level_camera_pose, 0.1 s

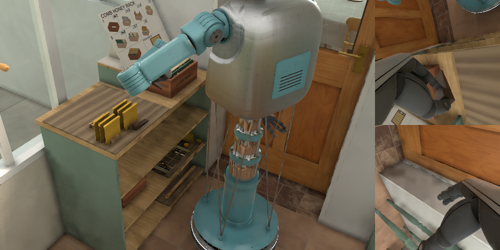R 506 1167 1573, 54 52 -66, 63 27 73, 96, tips 15 -12 123, 21 106 124, 4 106 125. L -130 831 1505, -66 66 36, -75 -52 -41, 10, tips 15 -30 124, 15 -64 125, 6 -45 63. Base. Camera 1822, 2 58 81, 100 -3 0
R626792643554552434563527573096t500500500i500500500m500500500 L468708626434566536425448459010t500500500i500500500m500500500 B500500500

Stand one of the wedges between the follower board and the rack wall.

L473706635429557541430437466000t501488496i502511497
